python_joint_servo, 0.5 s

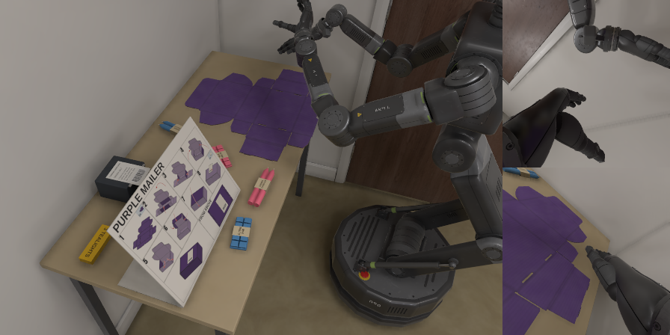R joints 39 11 -3 78 19 -79 -11, 613 -245 884, 0 0 -100, 97 22 0, 29, tips 56 104 75, 27 142 99, 4 153 102, -18 144 97, -40 123 85. L joints 57 14 -56 79 -23 6 -1, 634 -101 1132, 93 -35 9, 36 88 -32, 96, tips 15 12 123, 21 -106 124, 4 -106 125, -13 -107 122, -28 -104 102. Torso joints 330. Base. Camera 92 1179 1769, 33 -62 -71, -88 -48 1
right.servo_j([0.682, 0.186, -0.056, 1.354, 0.327, -1.372, -0.193])
right.gripper.move(0.029)
right.move_thumb(0.056, 0.104, 0.075)
right.move_index(0.027, 0.142, 0.099)
right.move_middle(0.004, 0.153, 0.102)
right.move_ring(-0.018, 0.144, 0.097)
right.move_little(-0.040, 0.123, 0.085)
left.servo_j([0.991, 0.236, -0.986, 1.382, -0.408, 0.102, -0.025])
left.gripper.move(0.096)
left.move_thumb(0.015, 0.012, 0.123)
left.move_index(0.021, -0.106, 0.124)
left.move_middle(0.004, -0.106, 0.125)
left.move_ring(-0.013, -0.107, 0.122)
left.move_little(-0.028, -0.104, 0.102)
torso.move(0.330)
base.move(0.000, 0.000, 0.000)

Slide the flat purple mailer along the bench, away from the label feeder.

right.servo_j([0.682, 0.186, -0.056, 1.355, 0.327, -1.373, -0.193])
right.move_index(0.026, 0.143, 0.098)
right.move_ring(-0.017, 0.145, 0.097)
right.move_little(-0.040, 0.122, 0.086)
left.servo_j([0.825, 0.299, -0.740, 1.411, -0.185, -0.517, 0.368])
